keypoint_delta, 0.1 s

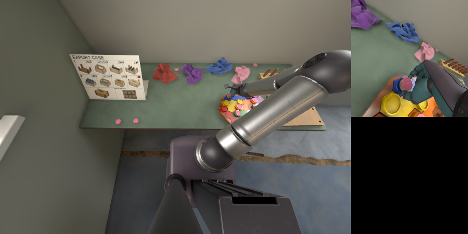R 406 723 501, -1 100 0, 30 1 95, 19, tips 15 22 124, 15 70 125, 7 44 67, -10 42 59, -21 41 54. Base. Camera 798, 0 91 41, 100 0 0

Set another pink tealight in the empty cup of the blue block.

R499500500505500514496500486t500507499i501494499m500500500r500500500l500499501 B500500500
